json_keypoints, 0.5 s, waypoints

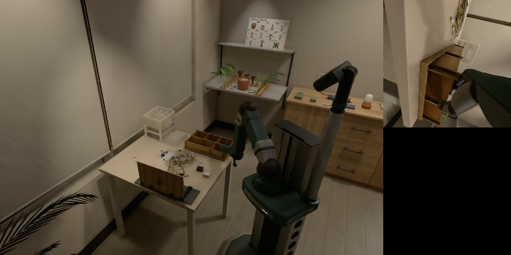R -102 -541 63, -72 -53 -46, 57 -82 6, 3, tips 15 34 125, 16 60 126, 7 43 70. Base. Camera 875 697 1151, -41 -76 -51, -88 48 0
{"arm": {"points": [-16.2, -477.0, 117.6, -108.7, -531.1, 62.3, -95.6, -550.0, 63.6], "thumb": [14.9, 33.5, 124.5], "index": [15.6, 60.3, 125.9], "middle": [6.8, 42.8, 69.7]}, "base": [0.0, 0.0, 0.000]}

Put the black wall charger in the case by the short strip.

{"arm": {"points": [-8.3, -472.2, 194.6, -99.6, -526.4, 137.4, -86.2, -545.4, 138.9], "thumb": [14.8, 33.8, 124.5], "index": [15.2, 61.0, 126.0], "middle": [6.3, 43.3, 74.2]}, "base": [-0.1, 0.0, 0.000]}
